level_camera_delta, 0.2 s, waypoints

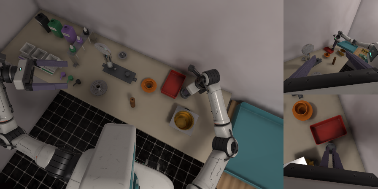R 276 923 365, -10 98 14, 83 0 56, 13. L -313 663 334, 94 30 16, 26 -35 -90, 128. Camera 992, 1 94 35, 100 -1 0

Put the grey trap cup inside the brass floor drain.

R499518503500501500500
